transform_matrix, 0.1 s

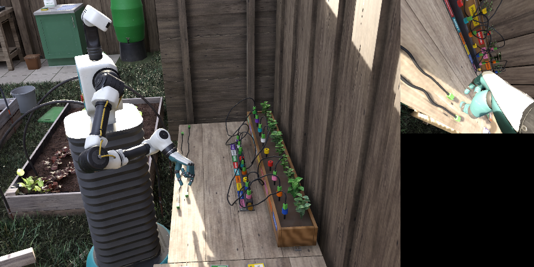R 233 -448 66, -20 -49 -85, 93 -38 0, 10, tips 15 29 124, 15 65 126, 7 43 74, -10 40 66, -21 39 60. Base. Camera -162 -1841 1066, 29 84 -47, 93 -35 -6
matrix: 0.322 0.925 -0.202 0.233 0.786 -0.380 -0.488 -0.448 -0.528 -0.001 -0.849 0.066; gripper: 0.010; thumb: 0.015 0.029 0.124; index: 0.015 0.065 0.126; middle: 0.007 0.043 0.074; ring: -0.010 0.040 0.066; little: -0.021 0.039 0.060
base: 0.000 0.000 0.000

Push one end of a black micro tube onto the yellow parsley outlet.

matrix: 0.324 0.925 -0.200 0.232 0.787 -0.381 -0.485 -0.450 -0.525 -0.001 -0.851 0.060
